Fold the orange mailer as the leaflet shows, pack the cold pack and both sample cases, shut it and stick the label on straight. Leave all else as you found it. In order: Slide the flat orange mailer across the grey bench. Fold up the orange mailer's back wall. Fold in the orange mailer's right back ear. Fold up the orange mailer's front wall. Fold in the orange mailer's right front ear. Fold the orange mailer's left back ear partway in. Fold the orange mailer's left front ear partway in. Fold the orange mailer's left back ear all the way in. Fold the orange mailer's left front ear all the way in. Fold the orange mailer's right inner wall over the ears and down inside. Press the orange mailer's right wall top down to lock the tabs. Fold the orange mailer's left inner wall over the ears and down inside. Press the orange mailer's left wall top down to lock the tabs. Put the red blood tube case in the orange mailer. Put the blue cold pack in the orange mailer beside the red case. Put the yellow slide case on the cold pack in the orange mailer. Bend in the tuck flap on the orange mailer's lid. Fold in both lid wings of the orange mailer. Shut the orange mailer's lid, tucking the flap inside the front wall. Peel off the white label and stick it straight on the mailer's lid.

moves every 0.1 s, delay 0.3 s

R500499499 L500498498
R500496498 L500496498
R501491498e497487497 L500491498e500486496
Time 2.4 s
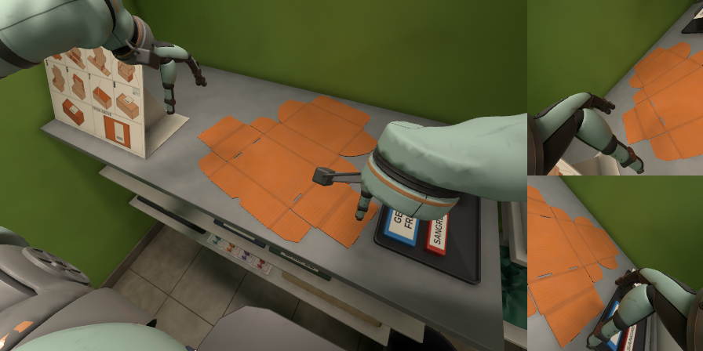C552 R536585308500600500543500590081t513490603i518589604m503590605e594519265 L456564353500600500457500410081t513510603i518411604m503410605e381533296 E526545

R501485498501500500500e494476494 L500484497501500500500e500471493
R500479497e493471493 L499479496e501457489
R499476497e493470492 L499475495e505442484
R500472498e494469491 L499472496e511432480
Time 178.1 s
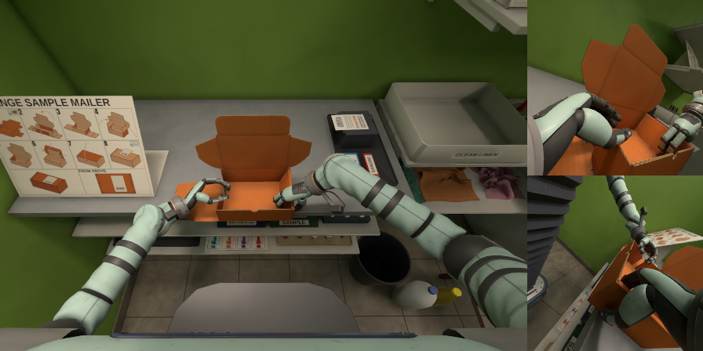C555 R516654331496600500400496504026t513524603i518561605m504563605e589605280 L470644338597523499495516401017t519473603i517443605m504445605e411620248 E500554

Rt501509497i499488497
Rt501511497i499486497m500494499
Rt501512497m500494499
Rt501513496i500485496
Rt501514495m500493498
Rt502515495i500484495
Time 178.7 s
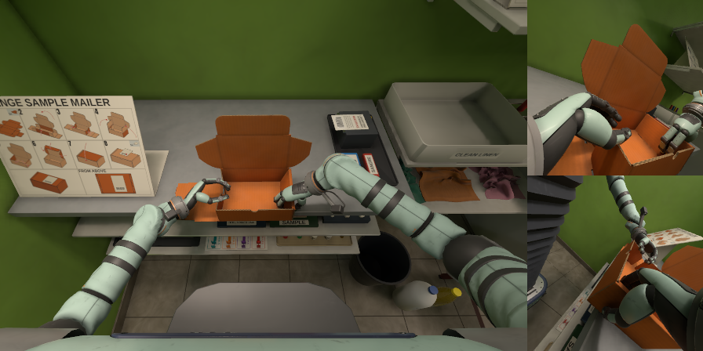C555 R516654331496600500400496504021t513526603i517559605m504560605e589605280 L470644338597523499495516401017t519473603i517443605m504445605e411620248 E500554

Rt502516494
Rt502517494i499483495m500492498
Lm499497500
Rt502518493i499482494 L500495499t494506501i500499500
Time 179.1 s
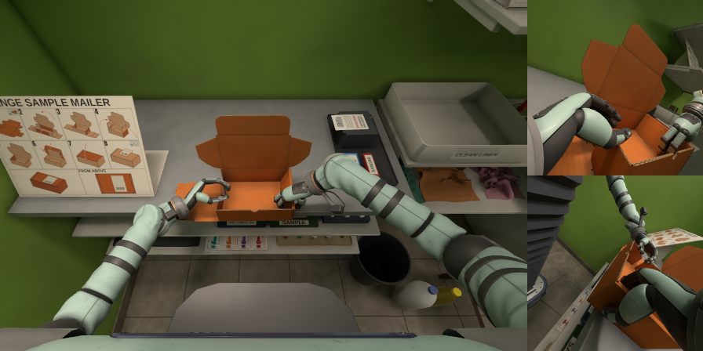C555 R516654331496600500400496504020t513526603i518558605m503560605e589605280 L470644338597523499495516401017t519473603i517443605m504445605e411620248 E500554

Rt502520492i499482494 L500484499499501500500t494503501m499500500
L501479500498504503500t496497501i500505501m500504501
Rt502522491i499481494m500492498 L501481500497508508500i500509500
Rt503524490i499480493m500490497 L501485500496510511500t499495500i500505500m500505500
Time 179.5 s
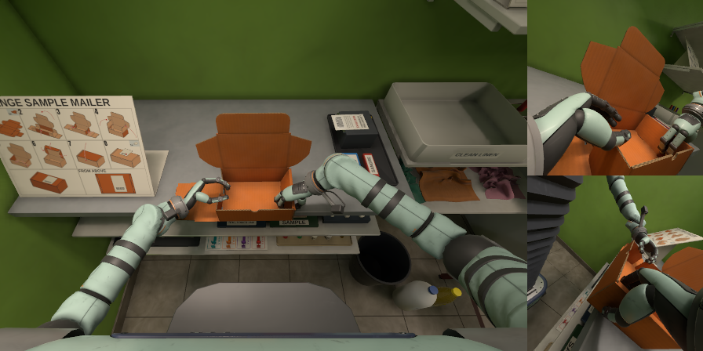C555 R516654331496600500400496504019t513526603i518557605m503559605e590605280 L470643337597523499495516401021t515477604i517442605m504443605e410619247 E500554

Rt502520492i499484495m500493498 L501487501496511511500t500497499i500504499
Rt502518493 L501487501496512512500t501485495i500509497m500505498e474472532
Rt502517493i500486495m501495499 L501488501495512513500t500498500i500502500m500503500
L501489500495512512500t501492497i500504498m500503499
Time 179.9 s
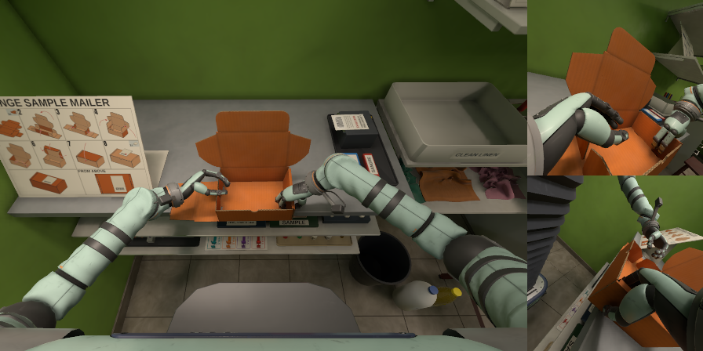C555 R516654331496600500400496504011t513530602i517552604m503554604e590605279 L470636337593535486482509402011t513472605i517449605m504448605e399613253 E500554

L502489500495511512500t499506502i500496501m500499501
Rt501516494i500487496m500495499 L504490501495507511500t500499500i500501500m500501500
L507491502495503509500t501491497i500506498m500503499
Rt502516493i500485495 L512493502494499507500t500503501i500497501m500500501
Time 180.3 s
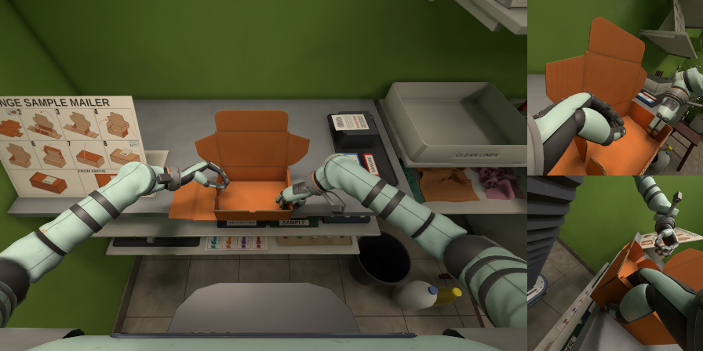C555 R516654331497600500400497504005t514533602i517550604m504551604e590605279 L470632337581549467464497407000t513465603i517454604m504452604e389601266 E500554

Rt502517492i500484494m500493498 L515495502494494506500i500497502m500499501
L518498503494489505500
L521499504494486504500
Rt501519492 L522499504494484503500
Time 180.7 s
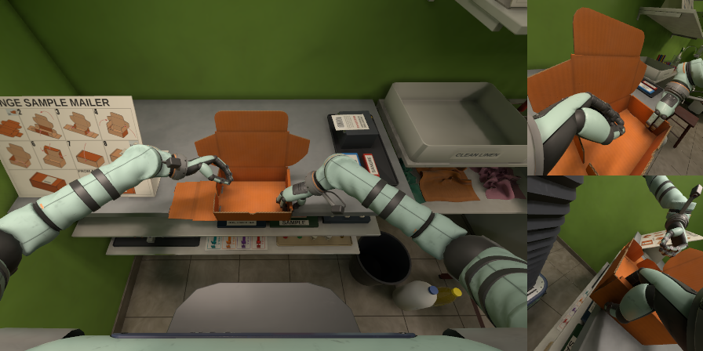C555 R516654331497600500400497504004t514533602i518549605m504551604e590605279 L474629338573556460463483409000t513465603i518453604m504453605e388592276 E500554

L522499503494483502500
L522499503495483502500
Rt501522489i496484493m500494497 L523500503495483502500
Rt502525487i496482492m500493497 L523500504494483502500
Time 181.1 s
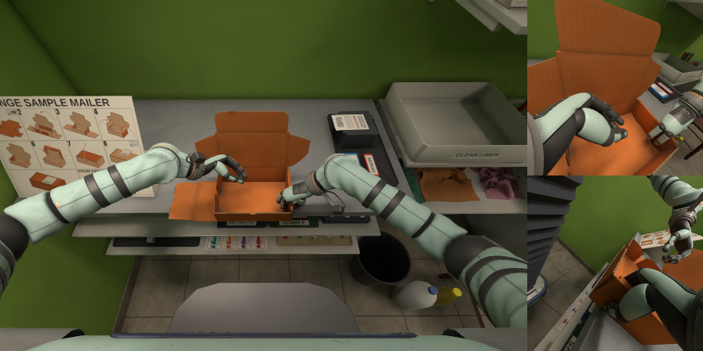C555 R516654331496600500400496504004t514532603i520548605m504550605e590605279 L483630340577557471485473405006t513469604i517451606m504452605e390590282 E500554

Rt501521490i497484493m500494497 L522499504494483503500
Rt502519491i499485493 L522499504495482503500
L522500504495482503500
Ri501485494 L523500504494483502500
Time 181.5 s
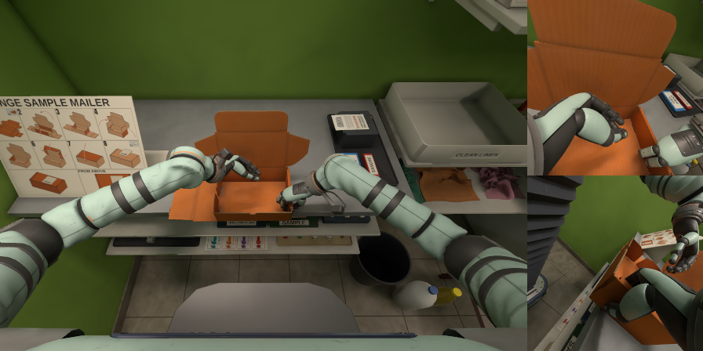C555 R516654331496600500400496504004t513533603i517549605m503550605e590605279 L493630343581558486510464407006t513470604i517451606m504451605e398597283 E500554

L523500504494483502500
L522500503494483503500
L523499503495483503500
L526504503496486502500
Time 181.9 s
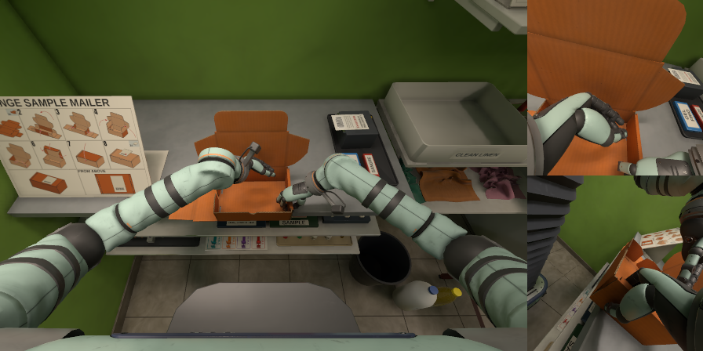C555 R516654331496600500400496504004t513533603i516549605m503550605e590605279 L503631346580560502535457417006t513470604i517451606m504451605e412605284 E500554

L530510501497491501500e537501504
L523509500498495501500e525499504
hold
hold
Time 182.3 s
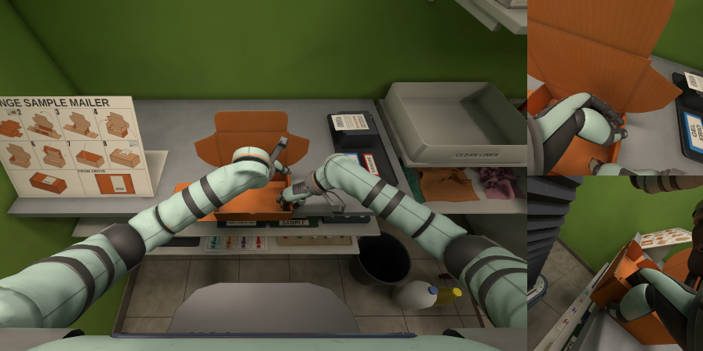C555 R516654331496600500400496504004t513533603i517549605m503550605e589605279 L514633348576564515554453430006t513470604i517451606m504451605e430608286 E500554

Rt502520491i500484493 L498498498
Rt502519491i500485493
hold
hold
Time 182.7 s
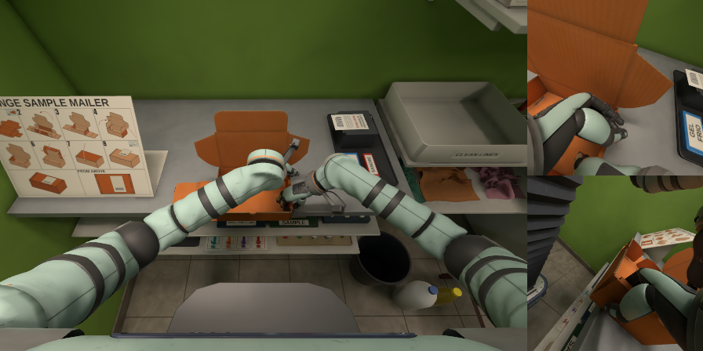C555 R516654331496600500400496504004t513533603i517549605m503550605e589605279 L518635348575564517556453432006t513470604i517451606m504451605e436608286 E500554

R500499498
hold
R499499498
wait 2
Rt502516493i499487495m500495498 L498504499
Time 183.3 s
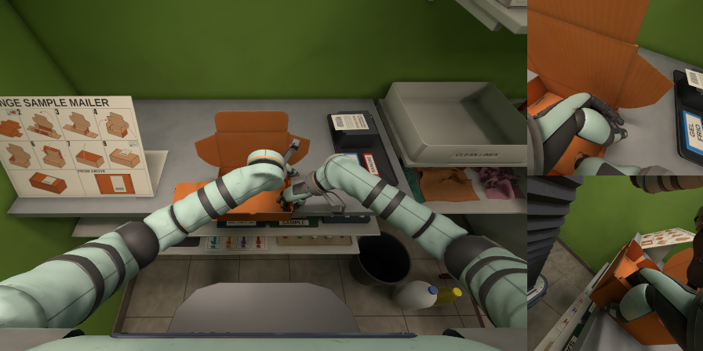C555 R516654331496600500400496504004t513533603i518549605m503550605e590605279 L518635348575564517556453432006t513470604i517451606m504451605e436608286 E500554

Rt501513495i499489496m500496499 L496509499501501500500
Rt501510496i500490497m500497499 L497509500
Rt501511496 L498507500
Ri500490496 L499506500
Rt500508497i499493497m501498499 L500507500
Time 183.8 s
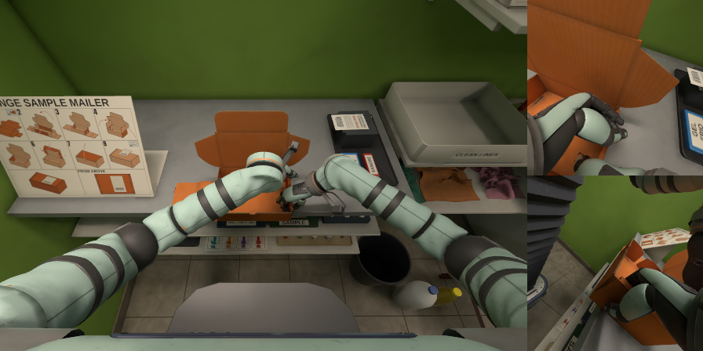C555 R516654330496600500400496504004t513533603i517549605m503550605e589605279 L517637348575564517556453431006t513470604i517451606m504451605e435609286 E500554

Rt500507497 L500506499499500500500m499494502
Ri499494498m500499499 Lm499491504
Rt500507498 Lm499490505
Lm498488506
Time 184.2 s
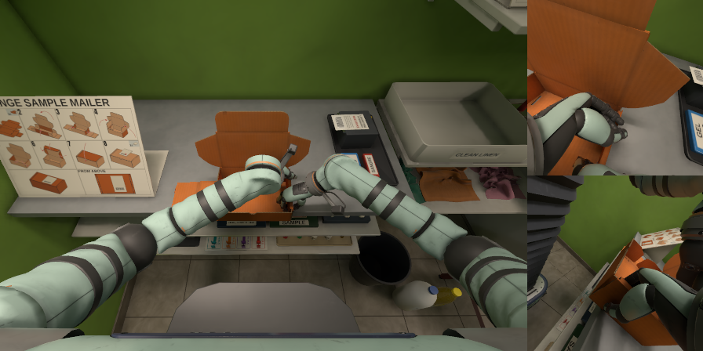C555 R516654331497600500400497504005t513532603i518549605m503550605e590605279 L517639349575564517555453431003t513470604i517451606m504458602e435609286 E500554

Lm498486506
Lm498485506
Lm498484507
Rt500506498i500494498 Lm498483507
